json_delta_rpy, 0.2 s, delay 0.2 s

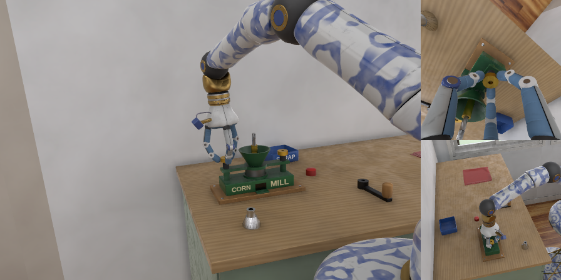R 621 176 112, 0 -4 -100, 99 10 -1, 27, tips 0 -22 147, 18 10 147, -18 11 147. Base. Camera -213 364 369, 96 -17 -23, -19 -98 -8

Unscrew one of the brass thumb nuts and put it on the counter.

{"arm": {"position": {"x": -0.4, "y": 0.2, "z": 0.1}, "rotation": {"roll": 0.5, "pitch": 0.9, "yaw": 22.9}, "grip": 0.06, "thumb": {"thumb_x": 0.0, "thumb_y": 9.3, "thumb_z": -3.6}, "index": {"index_x": -10.1, "index_y": -6.1, "index_z": -5.7}, "middle": {"middle_x": 10.6, "middle_y": -5.6, "middle_z": -5.4}}}
